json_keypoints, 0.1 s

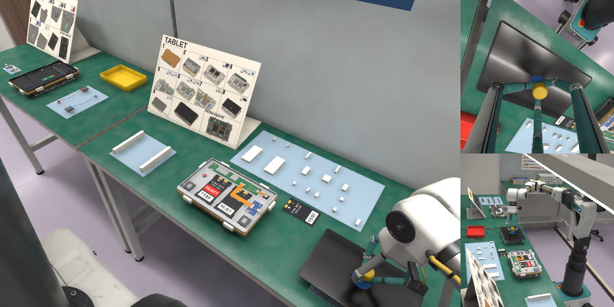R 475 -262 858, 1 14 -99, 2 99 14, 7, tips 0 -7 197, 10 7 198, -9 7 198. Camera 40 -209 1529, 59 44 -68, 60 -80 0
{"arm": {"points": [474.8, -278.6, 977.2, 475.2, -275.6, 856.5, 475.8, -248.8, 860.2], "thumb": [0.0, -6.7, 196.8], "index": [9.6, 6.9, 198.1], "middle": [-9.1, 6.8, 198.0]}}

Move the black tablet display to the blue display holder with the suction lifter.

{"arm": {"points": [475.4, -277.8, 967.0, 474.9, -305.5, 842.5, 476.6, -219.8, 853.4], "thumb": [0.0, 21.3, 184.8], "index": [-44.4, -19.0, 161.1], "middle": [44.9, -18.2, 161.0]}}
